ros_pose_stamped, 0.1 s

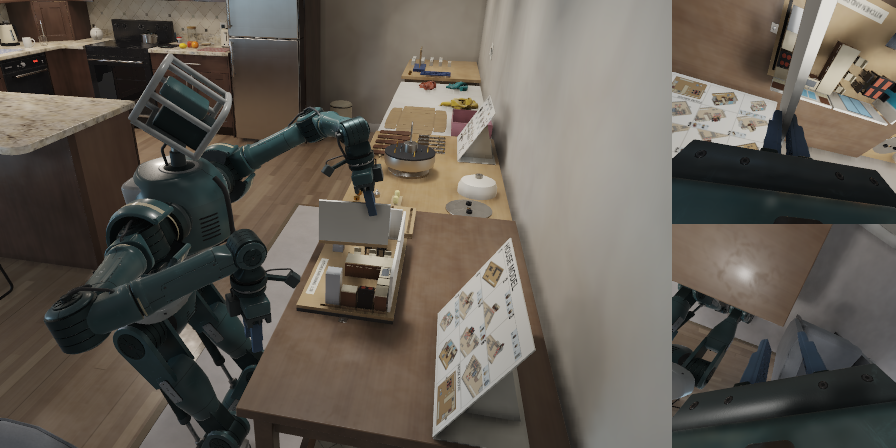R 351 -358 188, 0 1 -100, 61 -79 -1, 39. L 529 39 312, 25 4 -97, -10 100 1, 8. Base. Camera 669 -1097 855, -18 87 -46, 98 21 1
right_pose: {position: {x: 0.3505, y: -0.3575, z: 0.1877}, orientation: {x: -0.947, y: -0.322, z: 0.000, w: 0.003}}
right_gripper: {position: 0.0386}
left_pose: {position: {x: 0.5288, y: 0.0391, z: 0.3120}, orientation: {x: -0.048, y: 0.990, z: 0.013, w: 0.129}}
left_gripper: {position: 0.0075}
base: {forward: 0.0000, left: 0.0000, turn_left: 0.000}

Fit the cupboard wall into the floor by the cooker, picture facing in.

right_pose: {position: {x: 0.3506, y: -0.3575, z: 0.1877}, orientation: {x: -0.947, y: -0.322, z: 0.000, w: 0.004}}
left_pose: {position: {x: 0.5338, y: 0.0039, z: 0.2860}, orientation: {x: -0.004, y: 0.990, z: 0.009, w: 0.138}}
left_gripper: {position: 0.0053}
base: {forward: 0.0000, left: 0.0002, turn_left: 0.000}
